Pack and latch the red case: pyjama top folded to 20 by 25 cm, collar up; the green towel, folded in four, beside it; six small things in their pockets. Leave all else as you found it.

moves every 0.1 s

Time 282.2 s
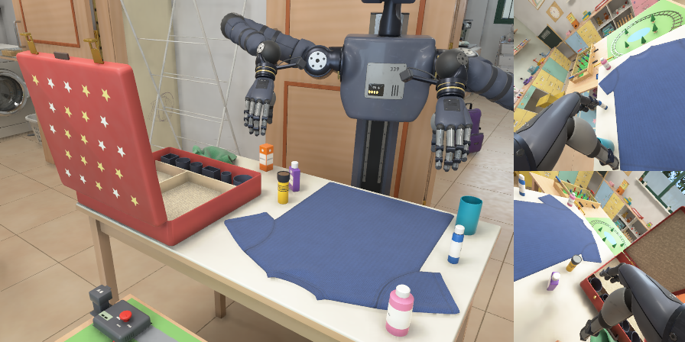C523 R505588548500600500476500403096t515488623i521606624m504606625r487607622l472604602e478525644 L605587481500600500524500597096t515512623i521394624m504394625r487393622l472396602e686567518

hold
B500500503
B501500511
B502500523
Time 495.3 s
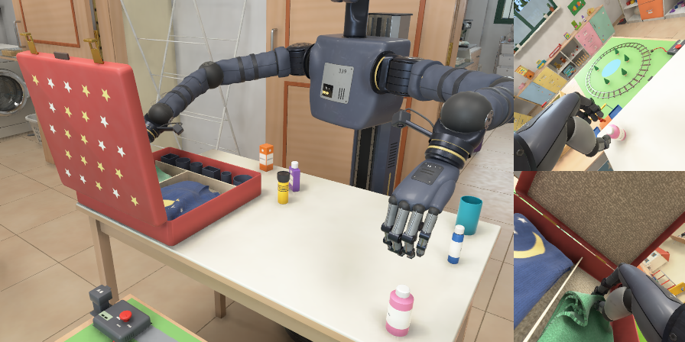C523 R405622522482595476443469424001t508535623i522549625m507553628r487548622l472549609e457564626 L559592397500600500576500565035t515478624i521428625m504428625r487428621l472426609e632550470

R491513488 L505503492499498500500
R494508492 L503501495500498500500
R496504496 L501500498
hold
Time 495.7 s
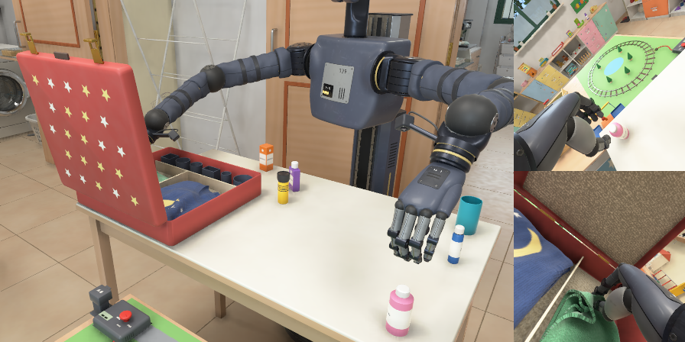C523 R403624519481595476443469424001t508535623i522548625m507553628r487548622l472549609e459566620 L561593395500600500575500566035t515478624i521428625m504428625r487428621l472426609e632551469

hold
hold
hold
R499502499501500499500
R498501498503500497500
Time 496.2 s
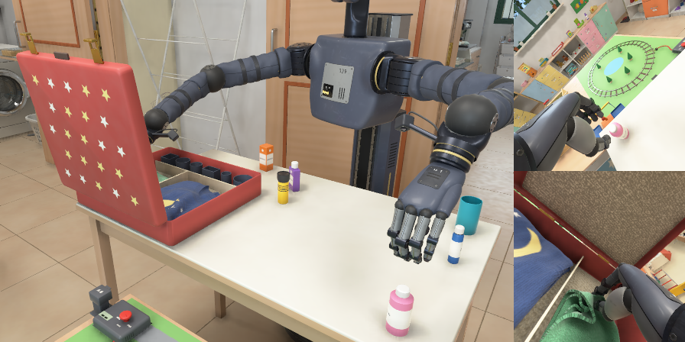C523 R403624519483596477443471423001t508535623i521548625m507553628r487548622l472549609e459566619 L561593395500600500575500566035t515478624i521428625m504428625r487428621l472426609e632551469

R496500497506500496500
R496498496507500495500
R496497496507500495500e505494478
R497498496507499494500e508495477
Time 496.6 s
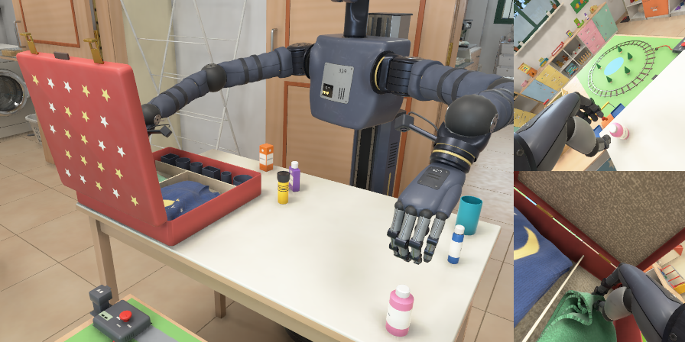C523 R401624518490599487441483421001t508535623i521548625m507553628r487548622l472549609e461564612 L561593395500600500575500566035t515478624i521428625m504428625r487428621l472426609e632550469

R498498497505499496500
R499498498503500497500
hold
hold
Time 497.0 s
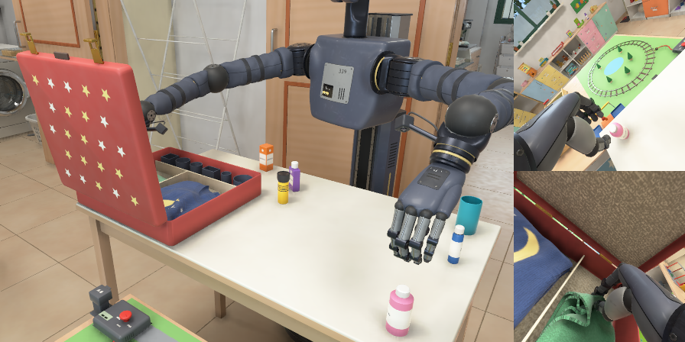C523 R401623517494599491441489420000t508535623i521548625m507553628r487548622l472549609e463564606 L561593395500600500575500566035t515478624i521428625m504428625r487428621l472426609e632551469

R500500500
hold
Rt512539482i497479489m498483491l500501500
Rt510528489i498490495m498491494r500506501l498506501
R500499500t508504499i500510501m498509499r500513501l498516502
Rt508486501i500524501m498519498r500524500l500523501
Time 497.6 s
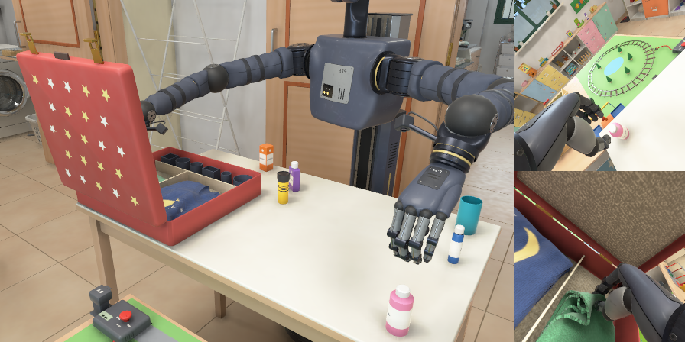C523 R401623517494599491441489420005t508536623i520553626m505558627r487556622l470559611e463564606 L561593395500600500575500566035t515478624i521428625m504428625r487428621l472426609e632551469

R499499500t509482502i501523501m499518498r500519500
R499499499501500500500t506480500i500522498m499515498r501511499l502509499
R500499499t501491500i500508499m500506499r501506499l501507499
Rt500499500 L500500500
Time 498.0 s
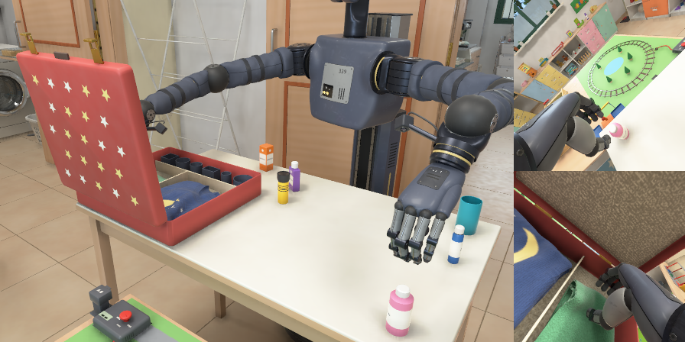C523 R401623517494599492441490420044t516517624i521576625m504575625r488573621l472574610e464564605 L561593395500600500575500566035t515478624i521428625m504428625r487428621l472426609e632551469

R500499500t499502500i500498500m500499500r500503500
Ri500498500
R500499500
R500499500
hold
R500499500
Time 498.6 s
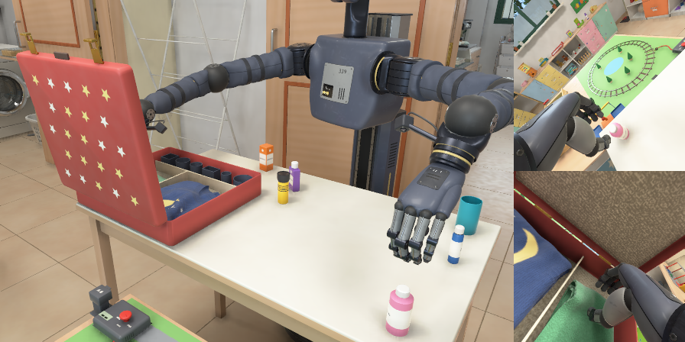C523 R401622517494599492441490420040t516519624i521574625m504574625r488575622l472577610e464563604 L560593395500600500575500566035t515478624i521428625m504428625r487428621l472426609e632551469

hold
hold
hold
R497495497499500501500
R495489494498499501500
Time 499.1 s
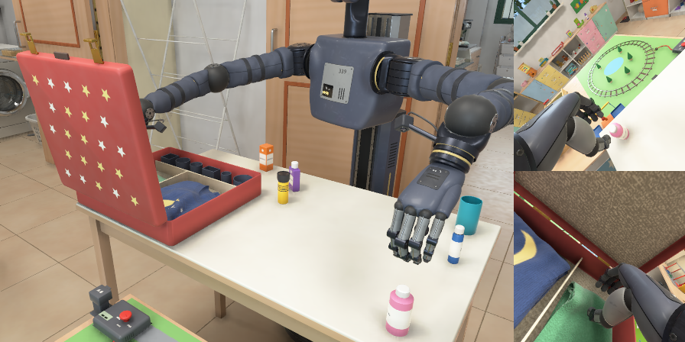C523 R400621516493599491441488420040t516519624i521574625m504574625r488575622l472577610e464563604 L560593395500600500575500566035t515478624i521428625m504428625r487428621l472426609e632551469

R494481493497500502500
R495477494497500502500
R497473495497500502500
R499473498
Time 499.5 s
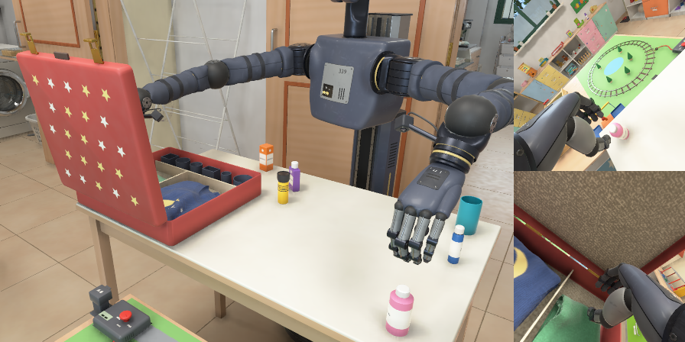C523 R398610513490599487441484421040t516519624i521574625m504574625r488575622l472577610e464560603 L560593395500600500575500566035t515478624i521428625m504428625r487428621l472426609e632551469

R502473502501499500500
R506474505502497499500
R510477508503497498500
R514479510503497498500e493482518 Le500500500
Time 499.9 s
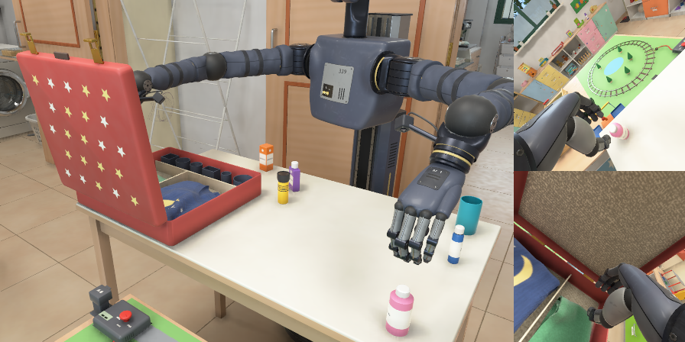C523 R401601515492599489444487418040t516519624i521574625m504574625r488575622l472577610e462554607 L560593395500600500575500566035t515478624i521428625m504428625r487428621l472426609e632551469

R516482512503498498500e493483522
R518484513503498498500e493486521
R519485513503498497500e495486520
R519486513503497497500
